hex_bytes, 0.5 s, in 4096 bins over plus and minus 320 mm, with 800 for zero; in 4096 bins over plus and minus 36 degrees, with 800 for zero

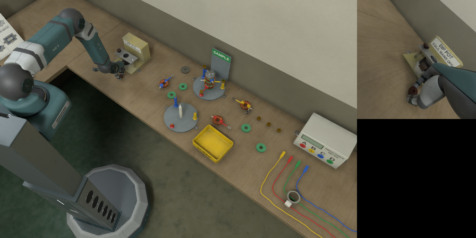R -398 1264 1086, 0 100 0, 32 0 95, 11, tips 15 28 124, 15 62 126, 7 45 63. Base. Camera 1279, -4 85 52, 100 5 0

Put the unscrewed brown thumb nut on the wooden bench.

802802801800800800CEA7F47928137EF87E81E800800800800800800
